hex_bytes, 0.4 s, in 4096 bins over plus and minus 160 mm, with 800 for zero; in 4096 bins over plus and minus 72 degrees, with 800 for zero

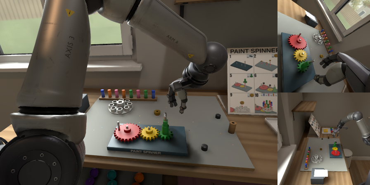R 106 274 460, 0 100 2, -37 -2 93, 30, tips 13 18 104, 20 61 105, 6 61 105, -8 34 55. Base. Camera 435, -3 43 90, 100 6 0

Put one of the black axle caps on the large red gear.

5BB5FCADF81380B8B99F0800800800800800800800800800800800800800800800
